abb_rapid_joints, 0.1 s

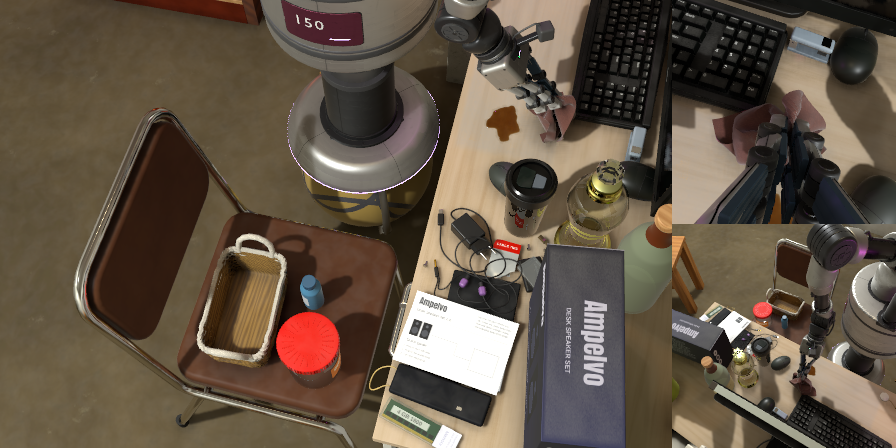R joints -57 57 133 149 45 -8, 181 403 843, -4 60 -80, 100 7 0, 4. Torso joints 128. Camera 1095 390 2167, -40 -19 -90, -27 96 -8
MoveAbsJ [-56.9,56.5,133.2,149.2,45.1,-8.4], vmax, fine, tool0;
g_MoveTo 3.9;
Set_torso [128.2];

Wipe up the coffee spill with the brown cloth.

MoveAbsJ [-55.8,59.7,135.1,150.9,49.4,-12.3], vmax, fine, tool0;
g_MoveTo 0.0;
